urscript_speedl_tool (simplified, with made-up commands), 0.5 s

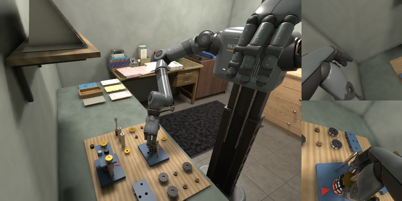R 22 585 626, 1 100 -1, -27 -1 -96, 35, tips 17 20 123, 26 71 125, 6 72 124, -14 43 56. L 192 88 296, 0 100 0, 76 0 65, 96, tips 17 13 122, 29 -106 123, 6 -107 125, -18 -107 121. Base. Camera 674, 1 48 88, 100 -1 0

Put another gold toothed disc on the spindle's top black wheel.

right: speedl(in_tool([0.000, 0.000, 0.002, 0.00, 0.00, 0.00]), a=5)
right: rq_move(164)
right: set_thumb([-0.002, -0.028, 0.005])
right: set_index([0.002, 0.016, 0.003])
right: set_middle([0.000, 0.012, 0.002])
right: set_ring([0.000, 0.000, 0.000])
left: speedl(in_tool([0.000, 0.000, 0.000, 0.00, 0.00, 0.00]), a=5)
left: rq_move(0)
left: set_thumb([0.000, 0.000, 0.000])
left: set_index([0.000, 0.000, 0.000])
left: set_middle([0.000, 0.000, 0.000])
left: set_ring([0.000, 0.000, 0.000])
set_base([0.000, 0.000, 0.000])
